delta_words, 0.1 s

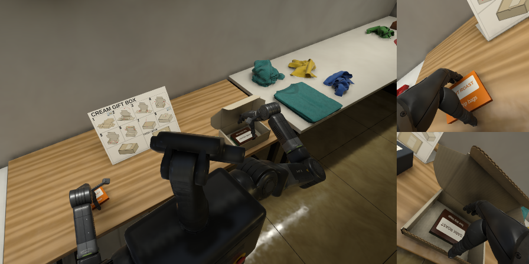R 223 832 821, -1 100 2, -51 -2 86, 96, tips 16 -13 123, 21 106 124, 4 106 126, -13 107 122, -28 105 102. L -535 927 479, -1 100 2, 67 2 -75, 96, tips 15 12 123, 21 -104 125, 4 -106 125, -13 -107 122, -28 -104 102. Base. Camera 943, -3 72 69, 100 4 0

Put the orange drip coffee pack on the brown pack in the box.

R right 7 up 9 near 29 tipaway 0 close 1t500500500i500499500m500500500r500500500l500500500 L away 1 close 8t500491501i500505500m500505500r500505500l500503502 B500500500
